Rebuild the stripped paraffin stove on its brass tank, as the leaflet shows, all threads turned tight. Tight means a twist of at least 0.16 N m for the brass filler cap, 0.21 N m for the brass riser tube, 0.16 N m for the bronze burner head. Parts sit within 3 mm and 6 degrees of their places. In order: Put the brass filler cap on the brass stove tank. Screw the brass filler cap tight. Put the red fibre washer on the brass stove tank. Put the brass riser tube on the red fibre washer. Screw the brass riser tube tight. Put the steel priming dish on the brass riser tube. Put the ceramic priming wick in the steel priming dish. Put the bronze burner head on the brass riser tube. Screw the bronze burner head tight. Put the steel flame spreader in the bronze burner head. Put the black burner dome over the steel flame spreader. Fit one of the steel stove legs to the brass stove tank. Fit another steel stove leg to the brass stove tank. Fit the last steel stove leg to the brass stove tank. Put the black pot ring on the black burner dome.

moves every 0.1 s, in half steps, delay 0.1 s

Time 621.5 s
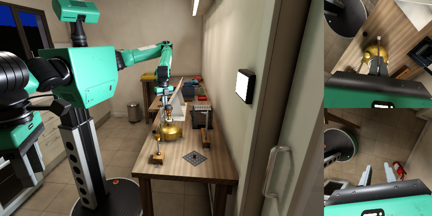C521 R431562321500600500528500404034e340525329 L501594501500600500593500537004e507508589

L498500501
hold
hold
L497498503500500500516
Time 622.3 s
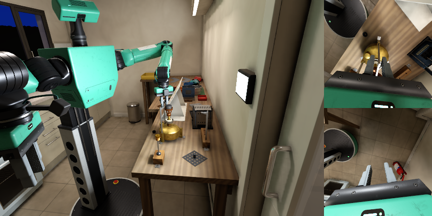C521 R431562321500600500528500404034e340525329 L501594501500600500593500537020e507508588

L500464503
L500444503
L500436503
L507438496500502500500
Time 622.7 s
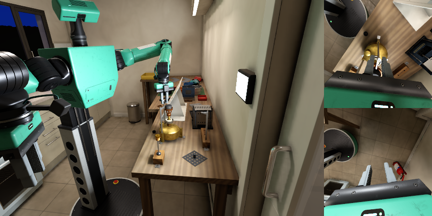C521 R431562321500600500528500404034e340525329 L501584501500600500593500537020e505504591

L521448485500508500500e501474486
L533460477500520500500e507476478
L539470472500530500500e512484471
L543478468500544500500e517492467
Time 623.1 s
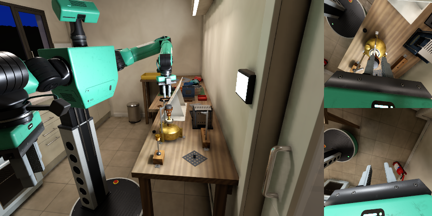C521 R431562321500600500528500404034e340525329 L508575496500600500597500524020e506499587

L551484464500560500500e520496459
L557490462500570500500e522498455
L558492457500576500500
L560494456499578498500
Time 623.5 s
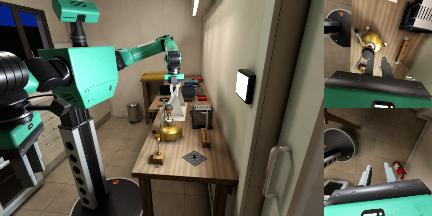C521 R431562321500600500528500404034e340525329 L520572487500600500597500475020e510499578

L561496458499578498500
L560496459500578500500
L558494457500578500500e520506446
L558494457499578498500e516504449
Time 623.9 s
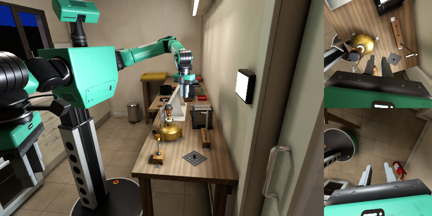C521 R431562321500600500528500404034e340526329 L533571477500600500567500426020e515501567

L558496457499578498500e517510446
L558498460500576500500e517518446
L558500460500574500500e516518442
L552506463499564498500e513516444
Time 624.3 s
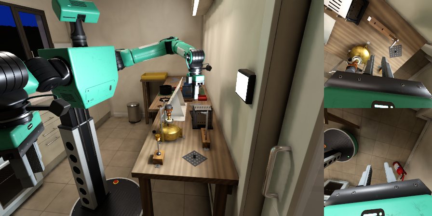C521 R431562321500600500528500404034e340525329 L546571468499600500516500401020e518504556

L545512466499550498500
L537518473499536498500
L533528477499522498500
L524530485500512500500
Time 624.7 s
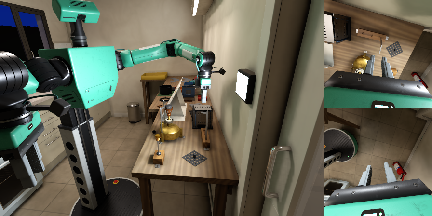C521 R431562321500600500528500404034e340526329 L555575461500600500488500401020e520508547

L510528494
L501516502
L498506504499500498500
hold
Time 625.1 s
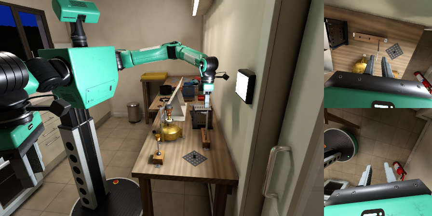C521 R431562321500600500528500404034e340526329 L557580460500600500486500401020e520510545

hold
hold
L498520501
L498540501
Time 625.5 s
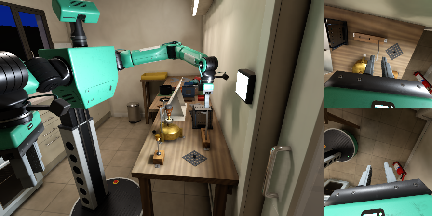C521 R431562321500600500528500404034e340526329 L557581460500600500486500401020e520511544

L500548503
L498546504
L497544503
L497542503
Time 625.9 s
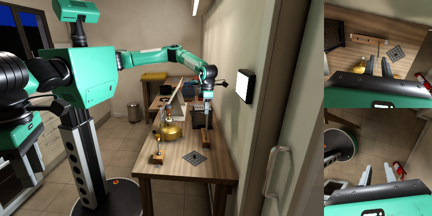C521 R431562321500600500528500404034e340526329 L557592460500600500486500401020e521517543

L498534504
L500524503
L500510503
hold
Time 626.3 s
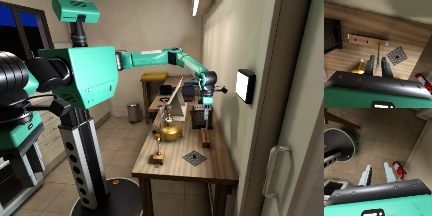C521 R431562321500600500528500404034e340526329 L557597460500600500486500401020e521520543

hold
hold
hold
hold
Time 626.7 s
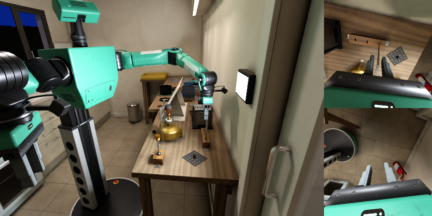C521 R431562321500600500528500404034e340526329 L557597460500600500486500401020e521520543

hold
L497498503500500500480
hold
hold
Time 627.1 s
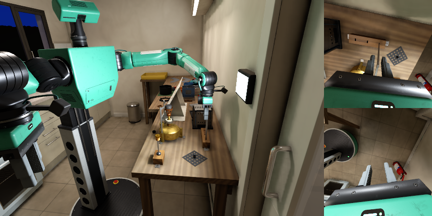C521 R431562321500600500528500404034e340526329 L557597460500600500486500401004e521520543

hold
L500484506
L500460506
L500440506e499468496
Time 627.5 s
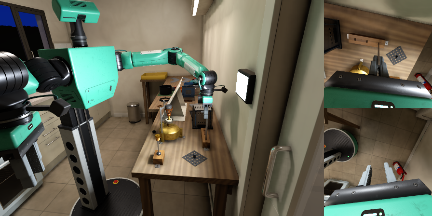C521 R431562320500600500528500404034e340526329 L557594459500600499486499401004e521518544

L498430504e497462497
L495434507e497468500
L489448509e497474505
L483464514
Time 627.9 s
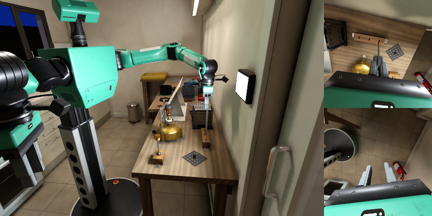C521 R431562321500600500528500404034e340525329 L556582460500600500486500401004e520512545

L476470518
L464470529
L450464540
L435458551
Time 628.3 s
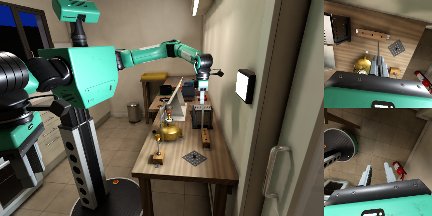C521 R431562320500600500528500404034e340525329 L549574466500600500486500401004e519506554

L422454560498498501500
L423460558
L434472552e480482554
L449484542
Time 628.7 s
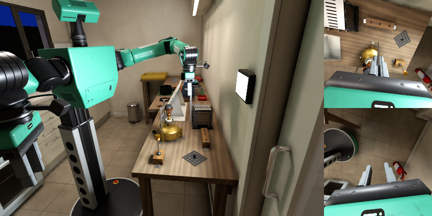C521 R431562321500600500528500404034e340526329 L533566477500600499486499401004e514502568

L456492535
L465506527
L474520519
L485526513
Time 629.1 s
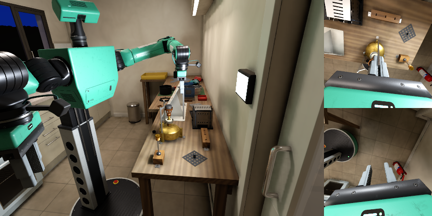C521 R431562321500600500528500404034e340526329 L526568483500600499486499401004e512502575

L494526508
L498518504
L498508501
hold
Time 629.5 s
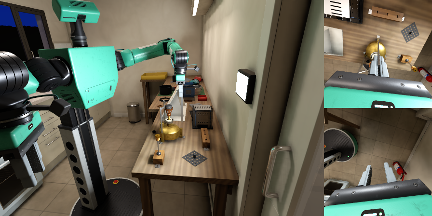C521 R431562321500600500528500404034e340526329 L525572483500600499486499401004e513505575

hold
hold
L495514504
L491532505
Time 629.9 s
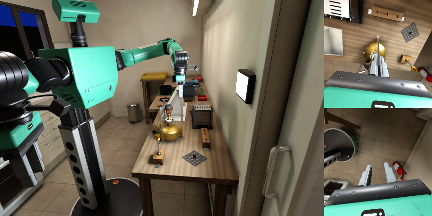C521 R431562321500600500528500404034e340526329 L525573483500600499486499401004e513505575

L490538506e503510497
L491532505
L494524502499502498500
L494520502
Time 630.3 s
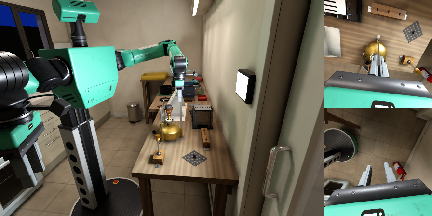C521 R431562321500600500528500404034e340526329 L523580484500600499486499401004e513507575

L497514503500500500500
L498512504
hold
hold
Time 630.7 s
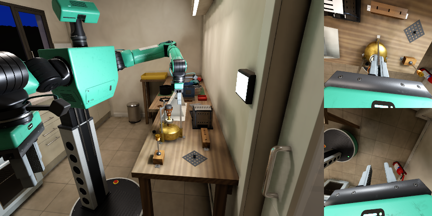C521 R431562321500600500528500404034e340526329 L523583484500600499486499401004e513509574

hold
L498518501
L498536501
L498542501
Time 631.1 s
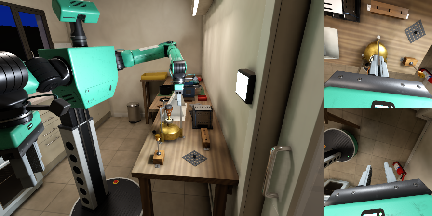C521 R431562321500600500528500404034e340526329 L523587484500600500486500401004e514511574

L500536503
L500526503
L497516503
L497506503
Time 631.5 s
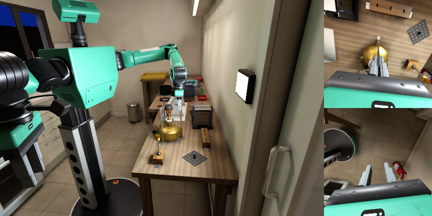C521 R431562321500600500528500404034e340526329 L523593484500600499486499401004e515514573

hold
hold
L498498501500500500532
hold
